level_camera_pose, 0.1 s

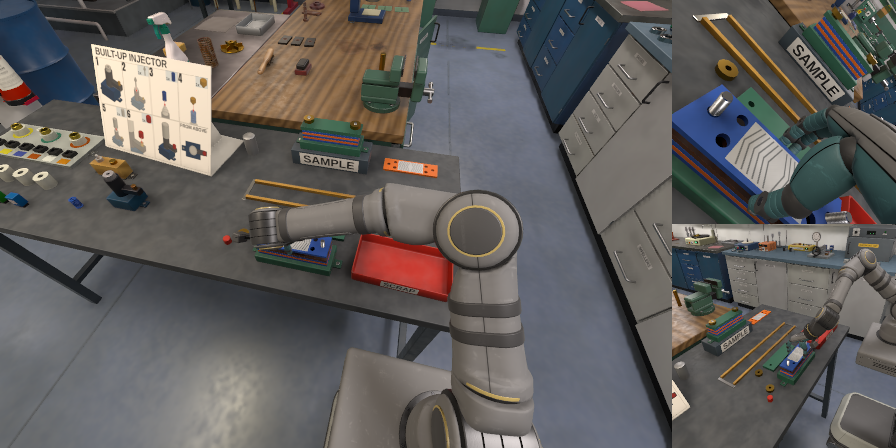R -102 573 396, -1 100 0, 23 0 97, 51, tips 13 7 105, 18 71 106, 3 72 105. Base. Head 13 52. Camera 648, 0 79 61, 100 0 0
R475643349499600500523500597051t500500500i500500500m500500500 B500500500 E500500

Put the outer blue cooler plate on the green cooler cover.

R475639349499600500523500597037t502528495i500483498m500488498 E501500
